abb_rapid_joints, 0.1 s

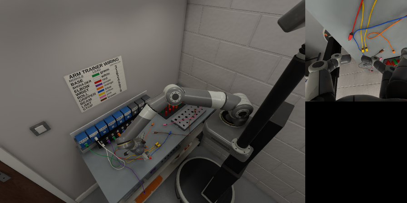R joints -44 72 28 67 -66 95 73, 388 440 115, -8 -51 -86, 93 -35 12, 26, tips 0 -25 158, 30 124 157, 0 24 160, -30 125 156. Torso joints 965. Base. Camera -53 759 1084, 56 -49 -67, -68 -74 -2
MoveAbsJ [-43.6,72.0,27.6,67.2,-66.1,95.4,72.7], vmax, fine, tool0;
g_MoveTo 25.8;
Set_thumb [0.0,-25.4,157.5];
Set_index [30.3,124.4,156.9];
Set_middle [0.0,23.8,160.3];
Set_ring [-30.3,124.8,156.5];
Set_torso [965.2];
Set_base [0.0,0.0,0.0];

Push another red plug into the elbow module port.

MoveAbsJ [-42.7,76.4,28.0,63.5,-63.7,94.6,76.8], vmax, fine, tool0;
g_MoveTo 26.1;
Set_thumb [0.0,-25.2,157.5];
Set_index [30.3,123.8,157.7];
Set_middle [0.0,23.9,160.3];
